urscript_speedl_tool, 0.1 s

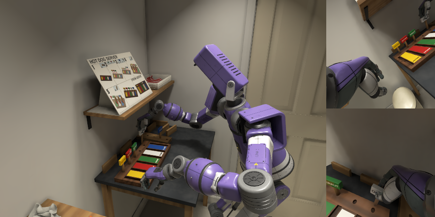R -166 651 1331, -13 94 -32, -95 -3 30, 9, tips 15 35 124, 20 60 126, 4 59 125, -12 56 122. L -62 650 758, -23 97 11, 88 26 -39, 25, tips 15 -27 124, 21 -67 125, 4 -67 126, -13 -67 122. Base. Camera 792, -1 34 94, 100 2 0

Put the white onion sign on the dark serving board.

speedl(in_tool([0.069, -0.010, 0.029, 0.03, 0.00, -0.06]), a=5) # right
rq_move(255) # right
set_thumb([0.000, 0.000, 0.000]) # right
set_index([0.000, 0.000, 0.000]) # right
set_middle([0.000, 0.000, 0.000]) # right
set_ring([0.000, 0.000, 0.000]) # right
speedl(in_tool([0.000, 0.000, 0.000, 0.00, 0.00, 0.00]), a=5) # left
rq_move(188) # left
set_thumb([0.000, 0.000, 0.000]) # left
set_index([0.000, 0.000, 0.000]) # left
set_middle([0.000, 0.000, 0.000]) # left
set_ring([0.000, 0.000, 0.000]) # left
set_base([0.000, 0.000, 0.00])
